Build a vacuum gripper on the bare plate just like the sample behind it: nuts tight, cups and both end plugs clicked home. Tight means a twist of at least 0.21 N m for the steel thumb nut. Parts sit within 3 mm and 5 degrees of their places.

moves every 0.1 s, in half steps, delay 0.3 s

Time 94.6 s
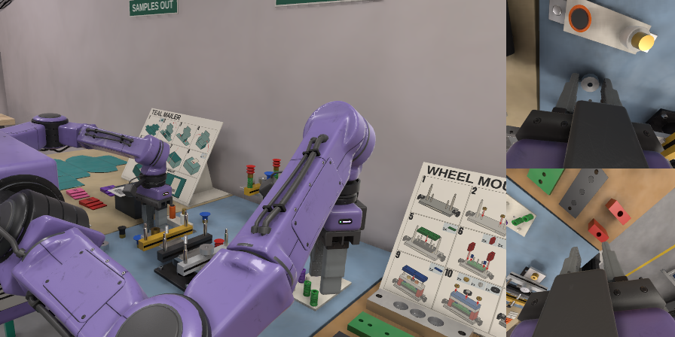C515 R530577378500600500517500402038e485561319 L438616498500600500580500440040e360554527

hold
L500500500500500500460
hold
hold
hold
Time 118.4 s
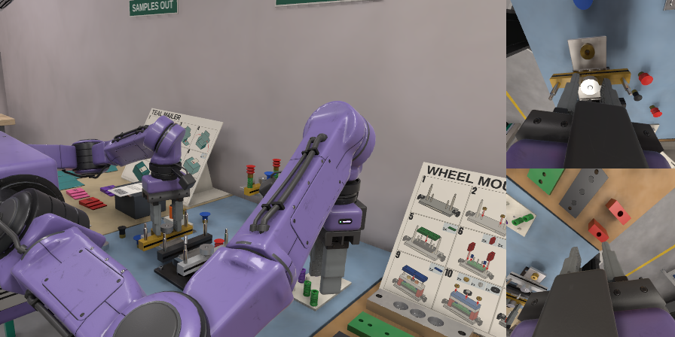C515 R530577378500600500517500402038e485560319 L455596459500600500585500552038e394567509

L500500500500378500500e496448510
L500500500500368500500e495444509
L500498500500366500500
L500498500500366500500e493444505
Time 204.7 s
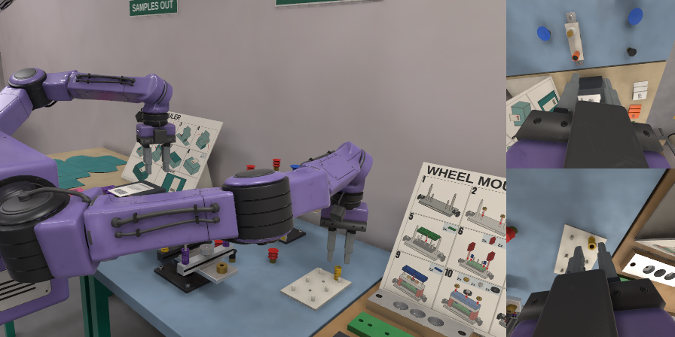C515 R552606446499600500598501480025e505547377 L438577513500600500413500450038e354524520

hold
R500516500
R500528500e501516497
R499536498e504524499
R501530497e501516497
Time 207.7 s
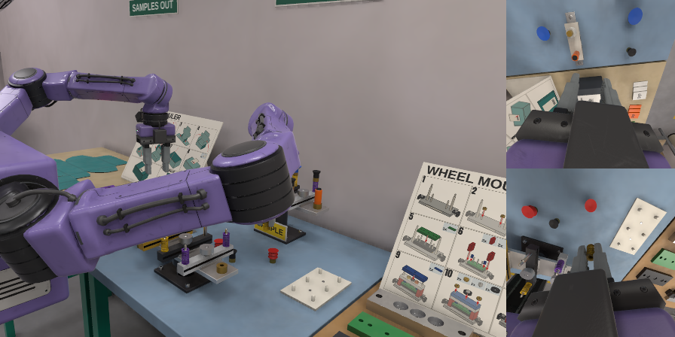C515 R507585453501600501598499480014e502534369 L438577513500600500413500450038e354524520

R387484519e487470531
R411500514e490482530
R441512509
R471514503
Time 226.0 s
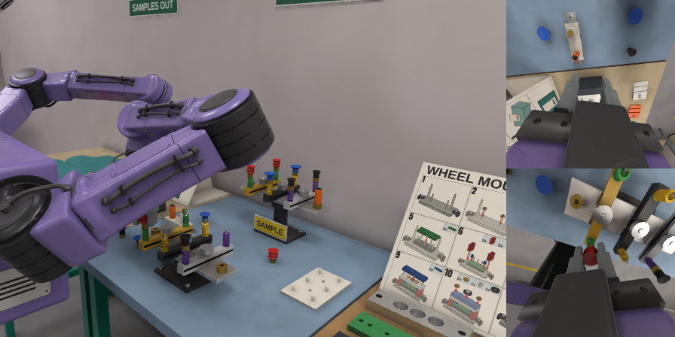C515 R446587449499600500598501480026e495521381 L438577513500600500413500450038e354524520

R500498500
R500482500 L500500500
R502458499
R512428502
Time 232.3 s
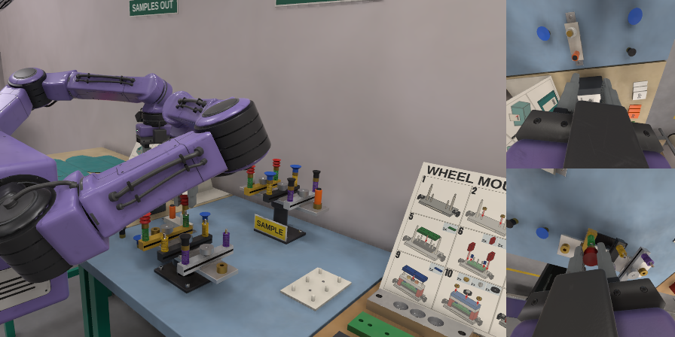C515 R465584469501600500598499480024e495526391 L438577513500600500413500450038e354523520

R500512500
R500506500
hold
hold
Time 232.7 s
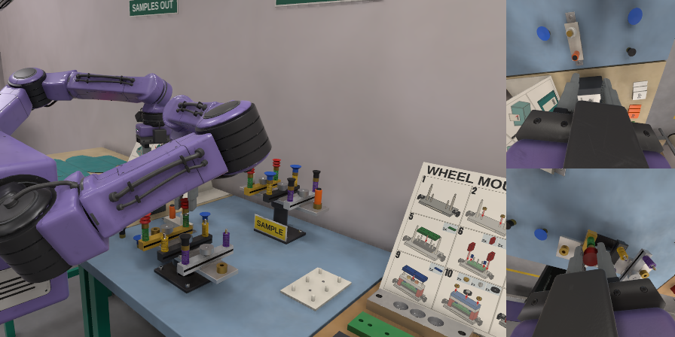C515 R465586469501600500598499480024e495526391 L437577513500600500413500450038e354523520

R500502500
R500506500
R500514500
R500520500
R500522500
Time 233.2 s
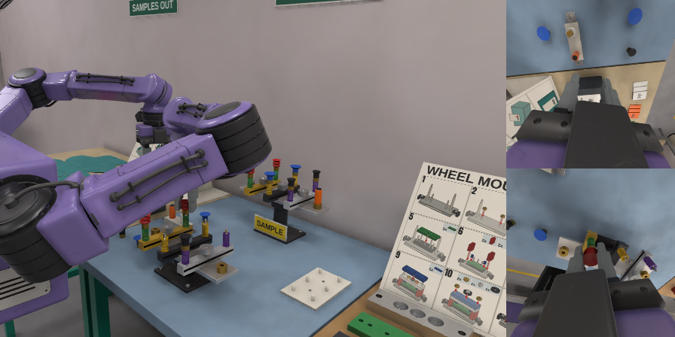C515 R465587469501600500598499480024e495527391 L437577513500600500413500450038e354523520

R500518500
R502508499
R502496499
R502494499
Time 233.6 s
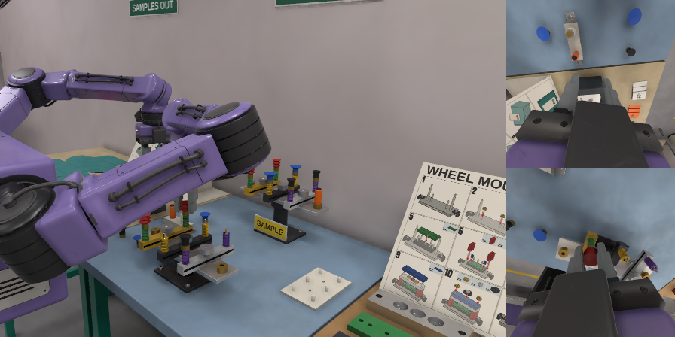C515 R464587469501600501598499480024e495527391 L437577513501600500413500450038e354523520

hold
R500494500
hold
hold
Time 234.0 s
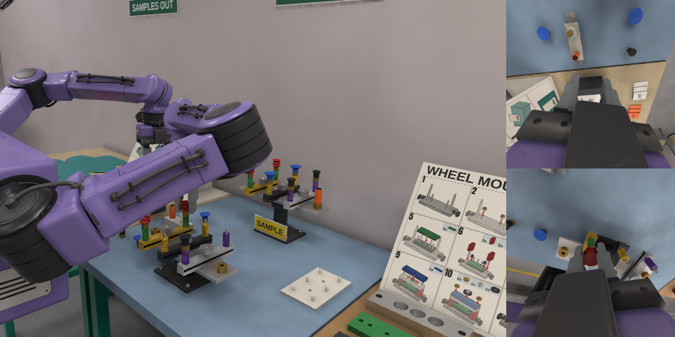C515 R465587469500600500598500480024e495526391 L438577513500600500413500450038e354524520

R500494500499500498510 L500500500500500500504
hold
hold
hold
R500498500e502504499 L502500499
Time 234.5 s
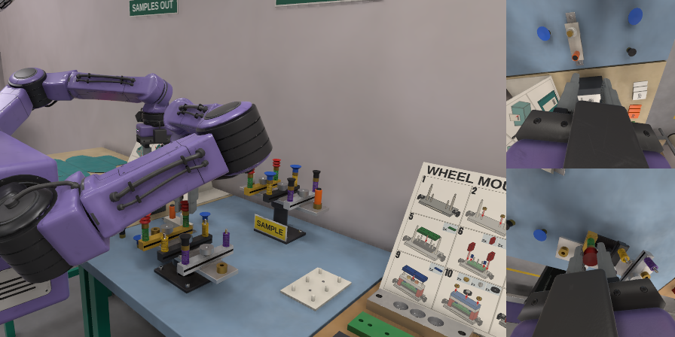C515 R465587469500600500598500480034e495526391 L438577513500600500413500450042e354523520

R500478500e500498496 L512494504
R501452497501500502500e495486493 L528494506
R512420491e491470482 L552514512
R527400481e488462470 L573542516
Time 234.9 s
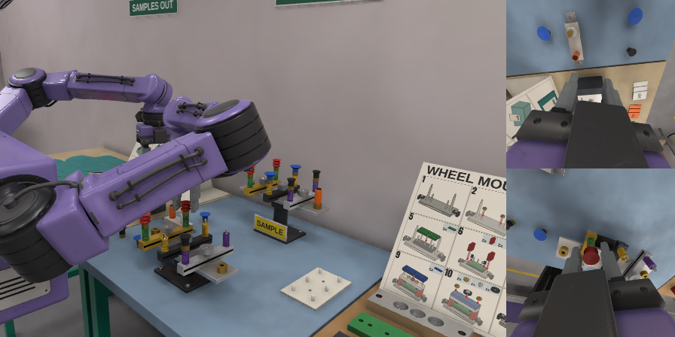C515 R465586469501600500598499480034e495526391 L438577513500600500413500450042e354523520

R551400467e494468453 L584564520501502502500
R573414451e502478439 L586576522
R590432438e509492430 L584582520502502499500
R599448430e512502426 L580586517
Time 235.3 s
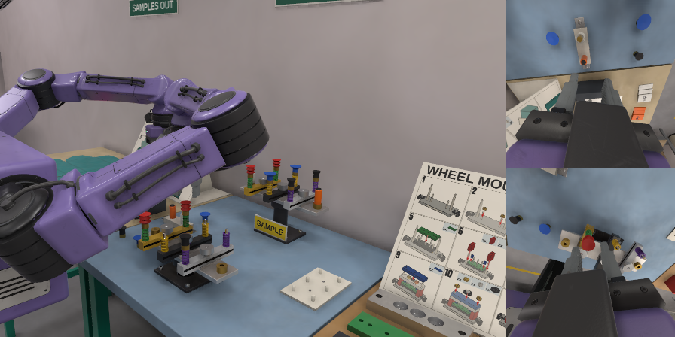C515 R467572467500600501598500480034e494520386 L447581516500600499413500450042e366526519

R605462428e514512428 L573586516501502497500
R608472427e512518428 L564582515
R610480426e511522435 L546572512
R610486424e509524441 L526556507
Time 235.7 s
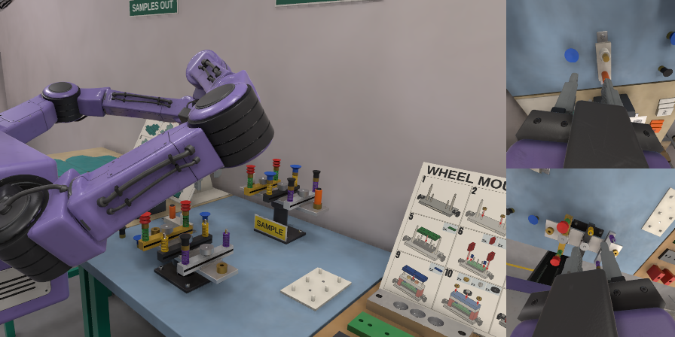C515 R483560457500600501598501480034e496520373 L462595519499600500413499451042e381535516

R610492424e508526445 L510532504
R610496424e506526450
R610502424e506528457
R610508424e506532461 L500500500502500499500
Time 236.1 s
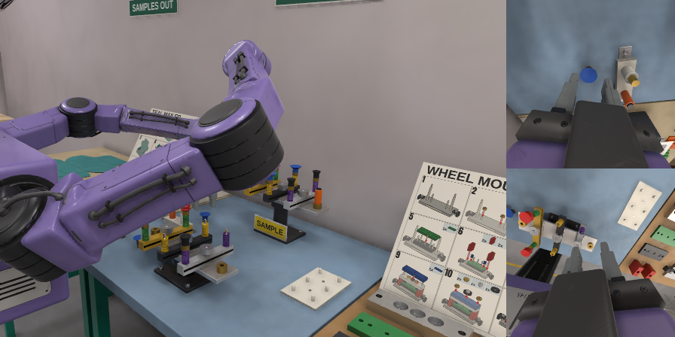C515 R503556444499600501598501480034e498525361 L470607521499600499412499452042e387542514

R608514427
R602522431
R577530445
R552532462
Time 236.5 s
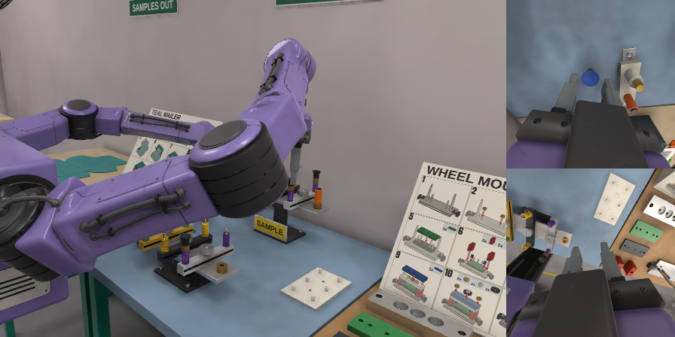C515 R522556431499600501598501480034e499530354 L470608522500600500412500452042e387542514

R525524481
R510512494
hold
hold
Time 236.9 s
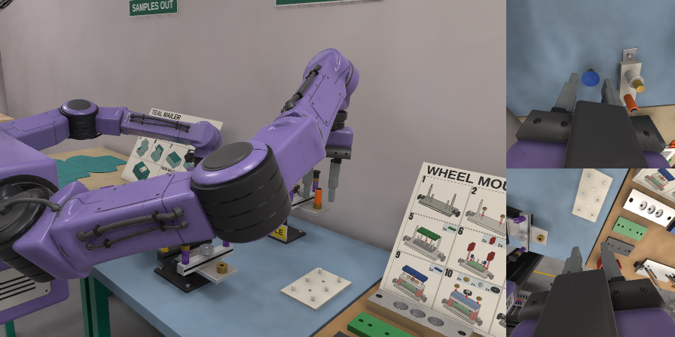C515 R536561421499600501598501480034e499534351 L470608521500600501412500452042e387542514

hold
L501518497
L501534497500502500500
L499542498
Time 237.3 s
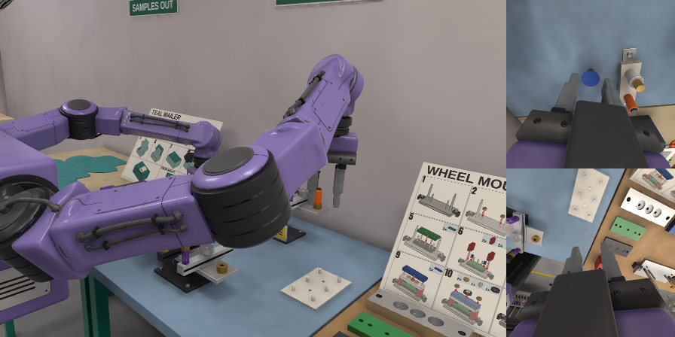C515 R536562421500600500598500480034e499534350 L470608522500600500412500452042e387542514

L500536500
L500522500
L500508500499500498500
hold
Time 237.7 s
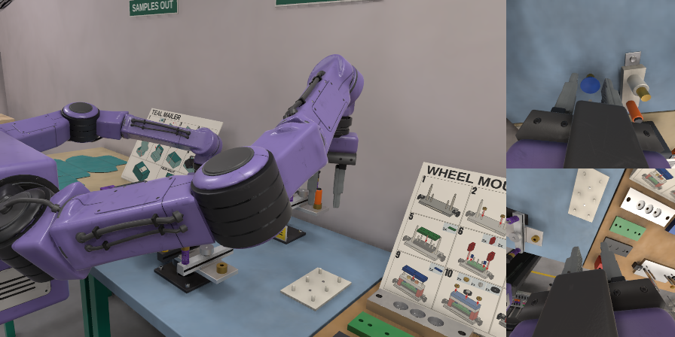C515 R536562421500600500598500480034e499534350 L470614521500600500412500453042e388545514

hold
hold
L500500500500500500460
L500500500500500500460
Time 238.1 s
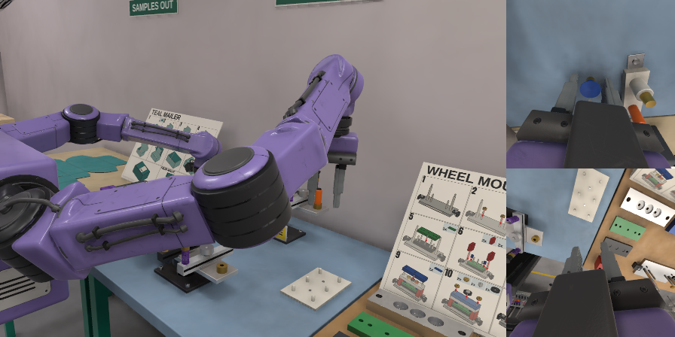C515 R536562421500600500598500480034e499534350 L470615521500600500412500453042e388545514

L500500500500500500469
hold
L499498498
L499476498
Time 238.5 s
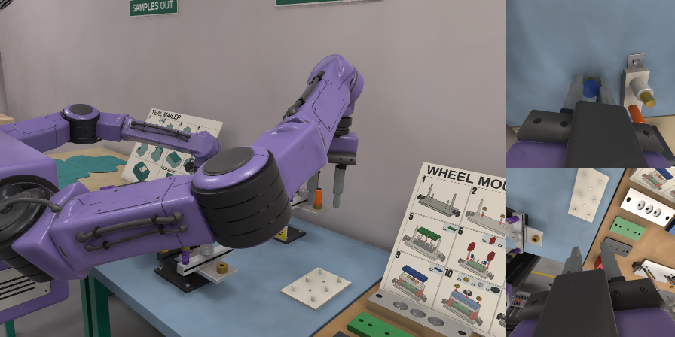C515 R536562421500600500598500480034e499534350 L470615521501600500412501453023e388545514

L498446494e494478500
L496412480e495462498
L493392462
L491390439
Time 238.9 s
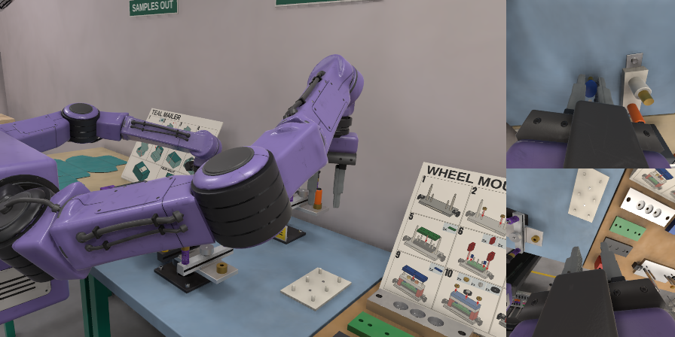C515 R536562421500600500598500480034e499534350 L470611521501600500412500453020e387543514

L488396421499500503500
L487412402
L484424390e495446476
L482438380e497452475
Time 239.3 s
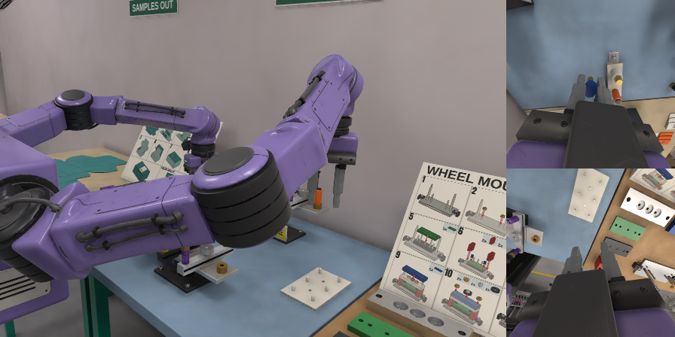C515 R536562421500600500598500480034e499534350 L469593512501600500412501453020e385533512

L482448374e500456472
L481458372e506456467
L481466367e509460464
L481476366
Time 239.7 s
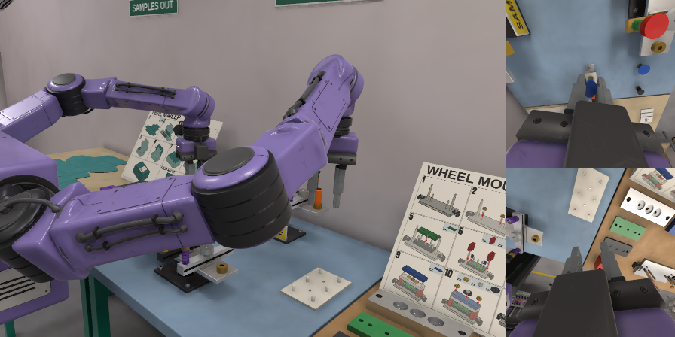C515 R536562421500600500598500480034e499534350 L466580491500600500412500453020e384523508

L481484366
L481494366
L479502366e525478449
L480516370e530488451
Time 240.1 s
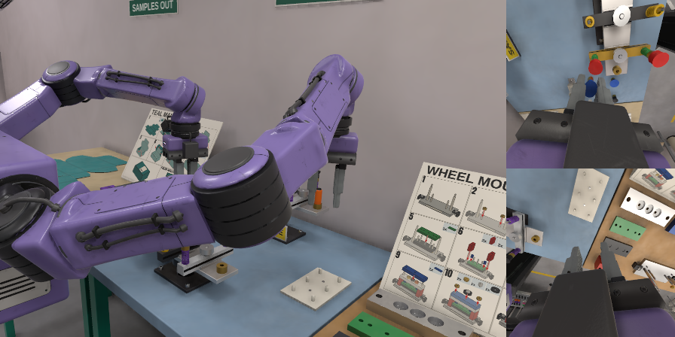C515 R536562421500600500598500480034e499534350 L463575467500600500412500453020e386516501

L482526380
L487538413
L492542447
L496530478
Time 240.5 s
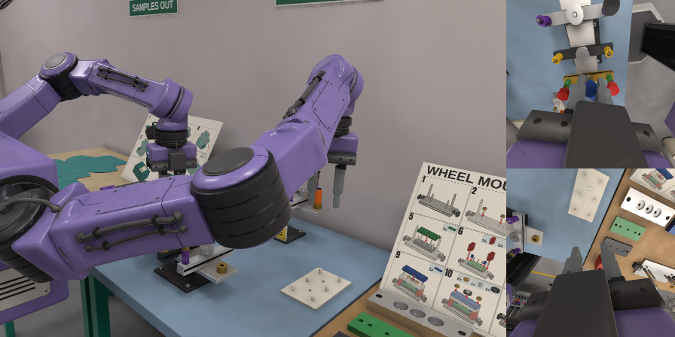C515 R536562421500600500598500480034e499534350 L460577444500600500412500453020e391513491

hold
hold
L500500500
hold
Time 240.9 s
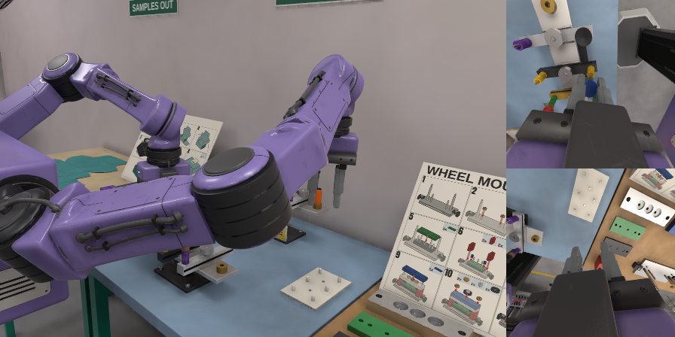C515 R536562421500600500598500480034e499534350 L459583437500600500412500453020e394513488

hold
L500504500
L499510498
L499512498
L499514498
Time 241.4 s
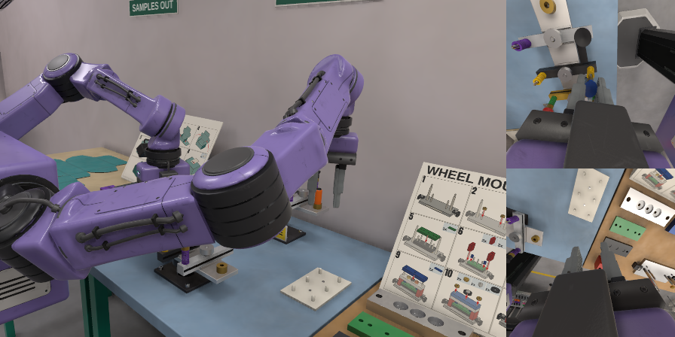C515 R536562421500600500598500480034e499534350 L459583437500600500412500453020e394513488

L500514500
L500514500
L500514500
hold
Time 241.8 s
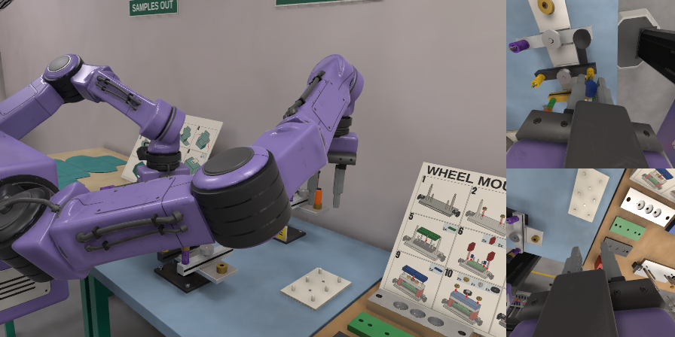C515 R536562421500600500598500480034e499534350 L459585437500600500412500453020e395514488

hold
L500502500
L500490500
L500488500
hold
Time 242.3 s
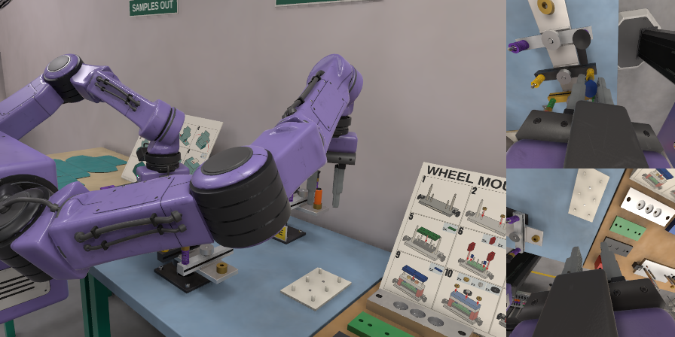C515 R536562421500600500598500480034e499534350 L459585437500600500412500453020e395514488

L498494501
hold
hold
L501502502
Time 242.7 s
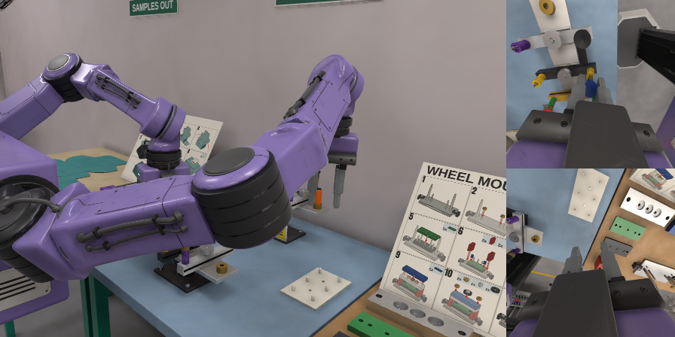C515 R536562421500600500598500480034e499534350 L459584437500600500412500453020e394513488

L499506503
L499510503
L498512501e505510507
L500514500
L500514500
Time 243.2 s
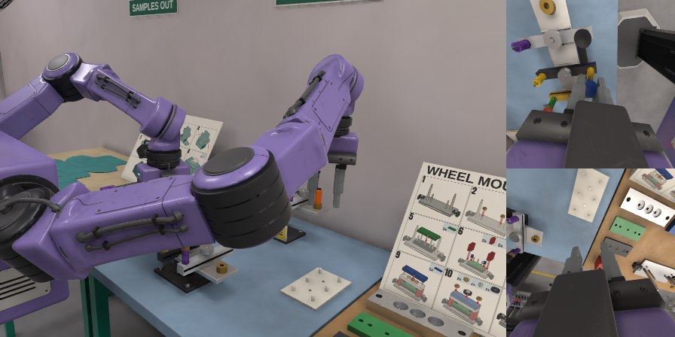C515 R536562421500600500598500480034e499534350 L459584437500600500412500453020e394513488

hold
hold
L500506500
hold
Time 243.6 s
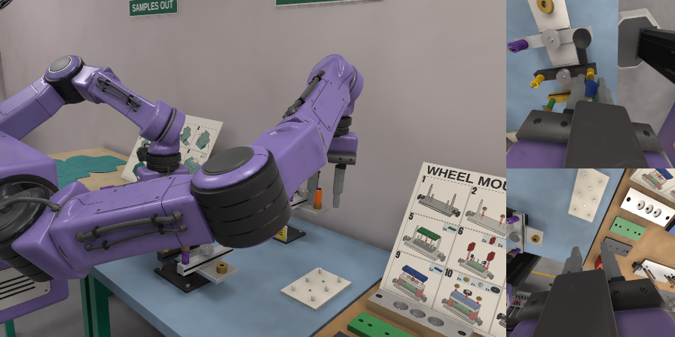C515 R536562421500600500598500480034e499534350 L459586437500600500412500453023e395515489

L500500500
L500500500
L500502500
L500506500
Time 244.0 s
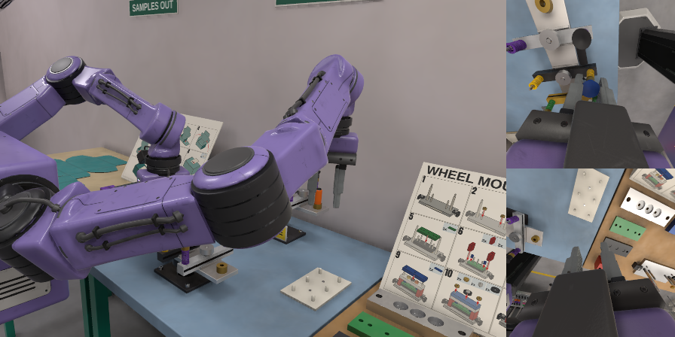C515 R536562421500600500598500480034e499534350 L459587437500600500412500453028e395515489

L500514500
L500520500
L500522500
L500520500
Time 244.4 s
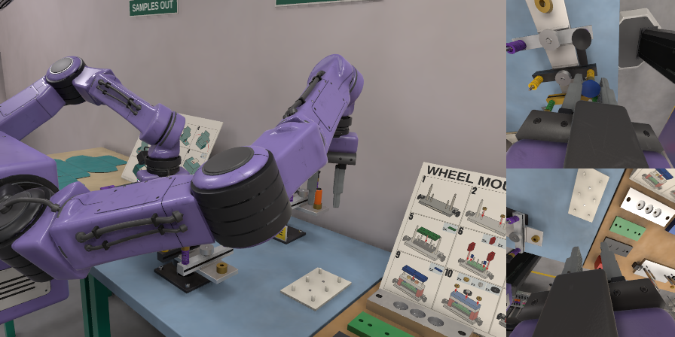C515 R536562421500600500598500480034e499534350 L459587437500600500412500453030e395515489

L500508500
L500498500
L500494500
hold
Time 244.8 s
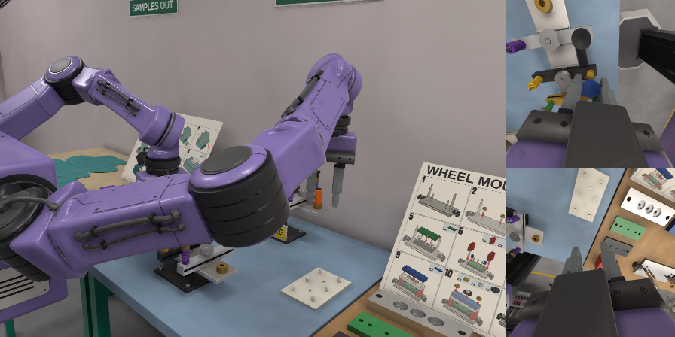C515 R536562421500600500598500480034e499534350 L459588437500600500412500453030e395515489

hold
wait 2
L500494500500500500512
hold
L500496500
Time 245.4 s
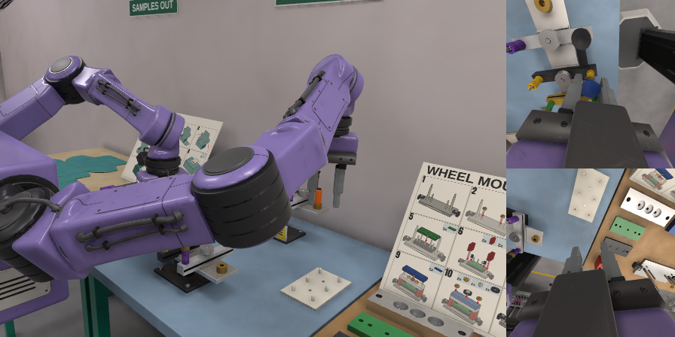C515 R536562421500600500598500480034e499534350 L459588437500600500412500453030e395515489

hold
R500500500 L500490500
L499470503
L491448514
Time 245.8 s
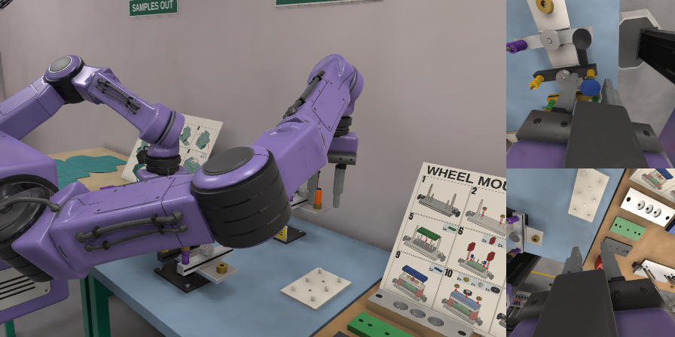C515 R536562421500600500598500480034e499534350 L459587437500600500412500453042e395515489

L476432538e459478527
L461438565e442482549
L447462588e429490565
L441496601e424502574
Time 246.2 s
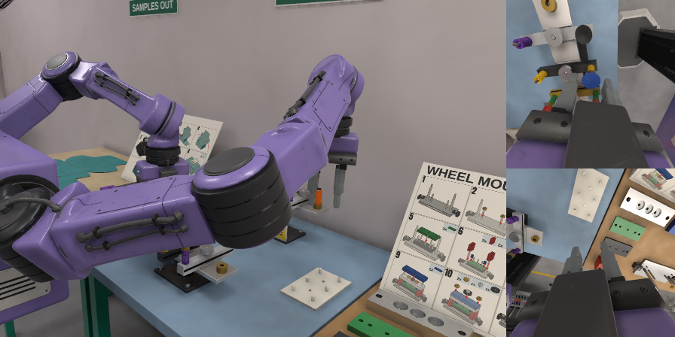C515 R536562421500600500598500480034e499534350 L458579439500600500412500453042e391511490

L438522604e423516576
L441542601e428528574
L443558594e432536568
L446574586e441542562
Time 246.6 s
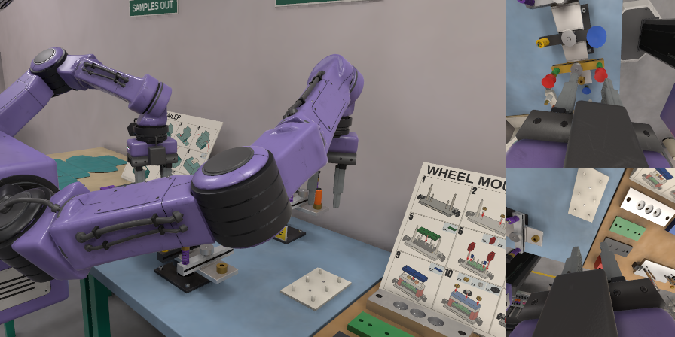C515 R536562421500600500598500480034e499534350 L448576456501600499412501453042e378511503

L451588578e451548554
L461596565e465552546
L470604549e479554539
L480596532e493548526
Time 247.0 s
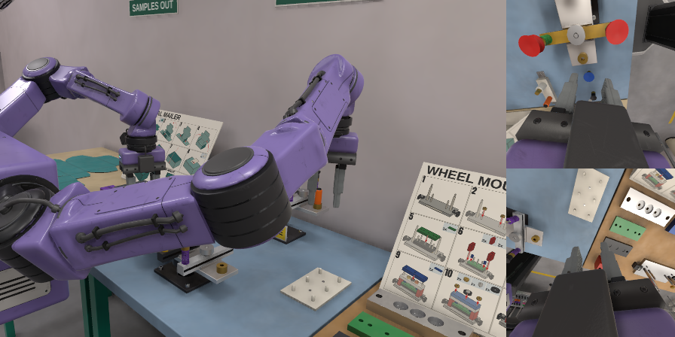C515 R536562421500600500598500480034e499534350 L438588472501600499412500453042e366519514

L489578515e503540518
L496550506e506524509
L498524501
hold
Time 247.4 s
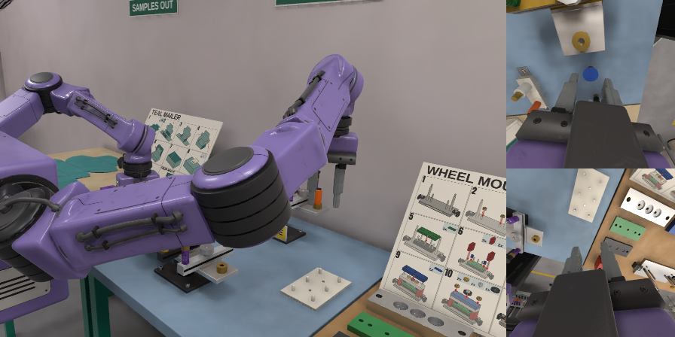C515 R536562421500600500598500480034e499534350 L434605479500600499412500453042e364528520

hold
hold
L500516500
L501532502
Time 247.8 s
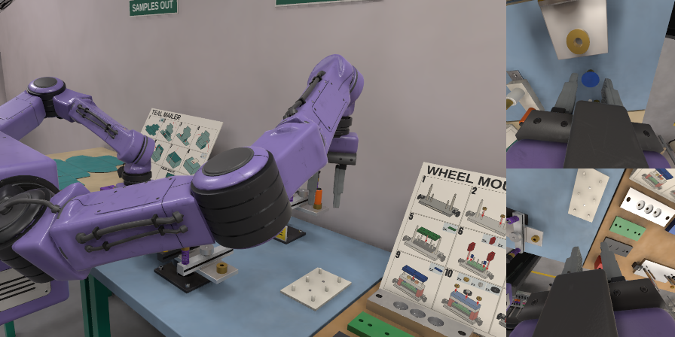C515 R536562421500600500598500480034e499534350 L434608479500600500412500453042e365529520

L500540500
L500534500
L500520500
hold
L500502500
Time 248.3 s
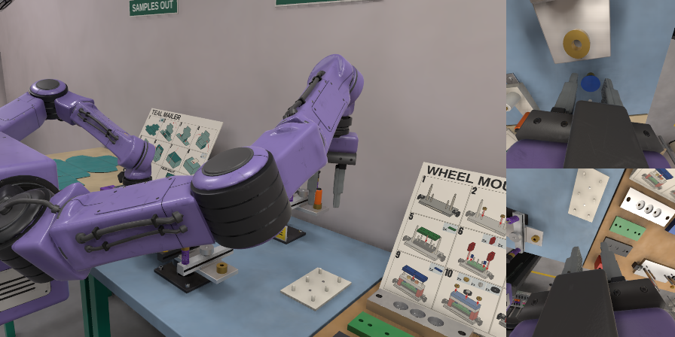C515 R536562421500600500598500480034e499534351 L434613479500600500412500453042e366531521

hold
hold
L500500500500500500460
L500500500500500500460
L500500500500500500469
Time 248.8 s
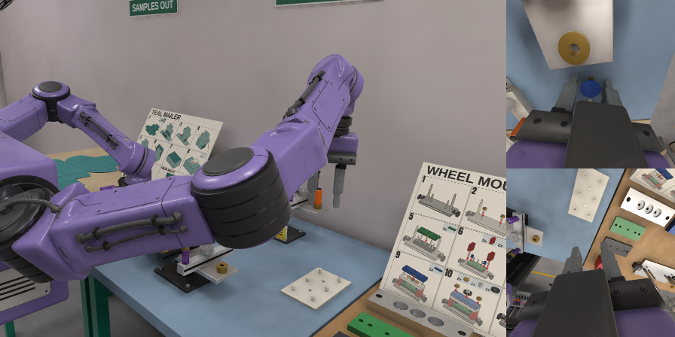C515 R536562421500600500598500480034e499534351 L434615479500600500412500453042e367532521

hold
L500488500
L500464500
L504432499e484470493
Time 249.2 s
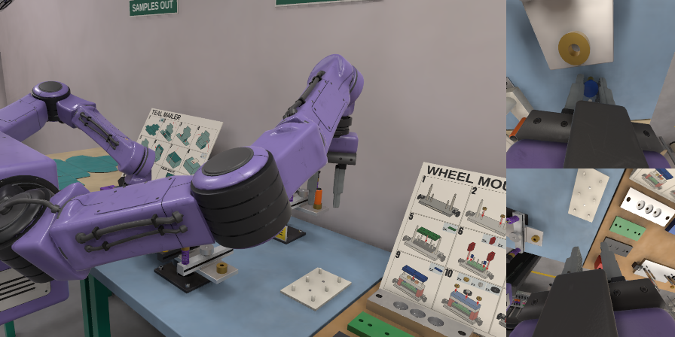C515 R536562421500600500598500480034e499534351 L434615479500600500412500453021e367532521

L507402495e484458487
L519386488e494452479
L534382482e511446468
L552390473e533450459
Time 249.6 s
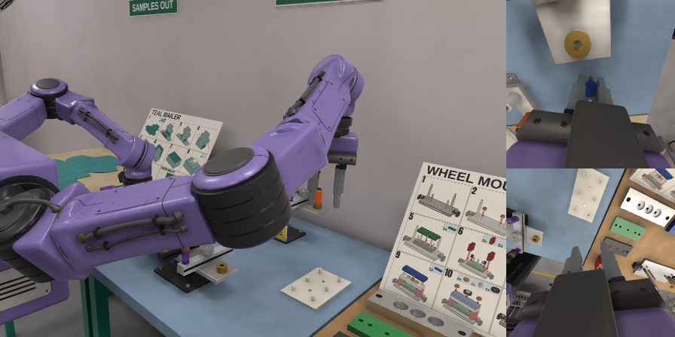C515 R536562421500600500598500480034e499534350 L434607479500600500412500453020e364527520

L568398464e552454451
L584416456e568464445
L595432451e581476438
L604454448e591490431
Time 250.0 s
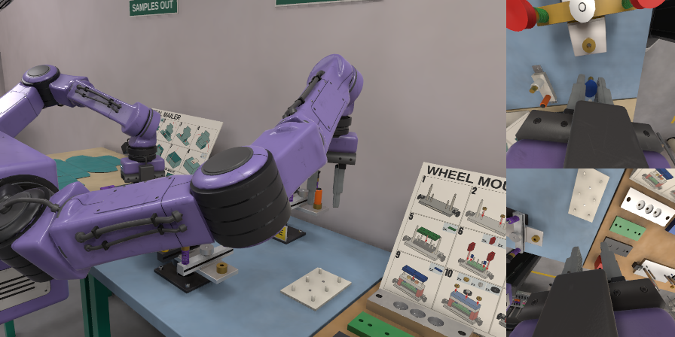C515 R536562421500600500598500480034e499534350 L441587476500600500412500453020e369518513

L611472445501500497500e595504425
L611498445e597518425
L606524447e592534429
L584542458
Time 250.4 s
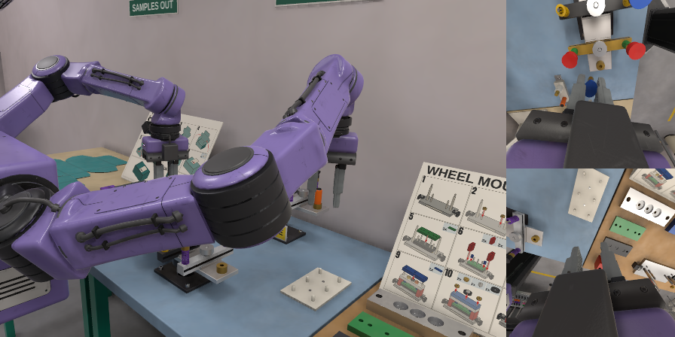C515 R536562421500600500598500480034e499534350 L458575467499600500412499453020e385515501

L554550474
L526542490
L507526497
hold
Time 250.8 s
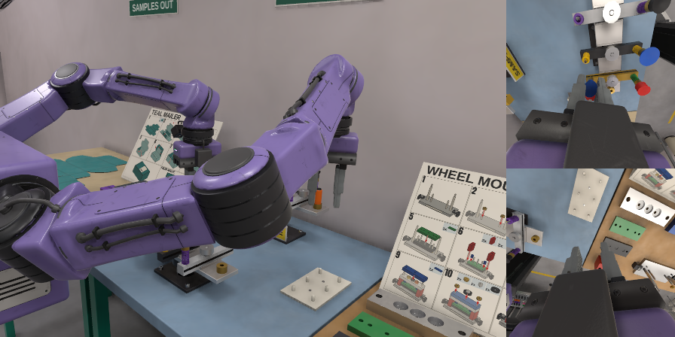C515 R536562421500600500598500480034e499534350 L476579458499600500412499453020e399521490

hold
hold
hold
L499504503
